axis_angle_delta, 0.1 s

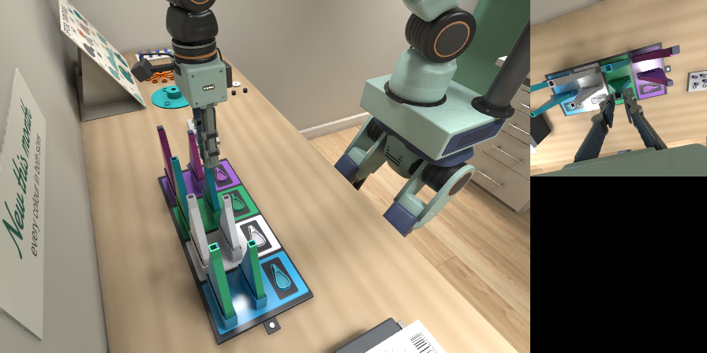R 577 8 174, 0 3 -100, 0 -100 -3, 21. Base. Camera 699 458 543, -35 -64 -68, -89 45 3

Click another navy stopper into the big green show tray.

position: 0.0 0.0 0.6
base: 0.0 0.0 0.0
